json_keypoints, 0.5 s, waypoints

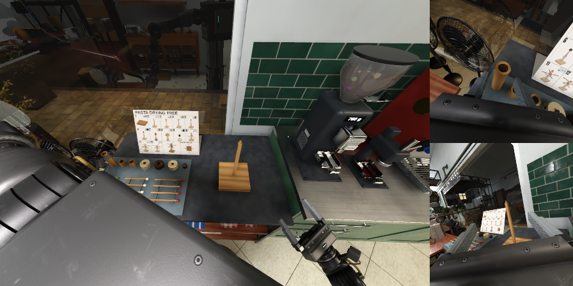R 372 -130 1092, 48 84 24, 87 -50 0, 110. L 236 836 934, 61 55 -57, 67 -74 0, 55. Base. Camera 119 37 1610, 58 31 -75, 47 -88 0
{"right": {"points": [314.6, -231.2, 1063.4, 315.9, -97.9, 1092.3, 428.8, -162.3, 1092.2]}, "left": {"points": [163.2, 770.4, 1002.8, 261.2, 808.6, 934.0, 210.9, 863.9, 933.7]}, "base": [0.0, 0.0, 0.000]}

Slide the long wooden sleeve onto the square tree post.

{"right": {"points": [314.9, -231.1, 1063.3, 316.2, -97.7, 1092.3, 429.1, -162.2, 1092.2]}, "left": {"points": [189.6, 792.6, 977.7, 287.4, 831.1, 908.9, 237.2, 886.5, 909.1]}}
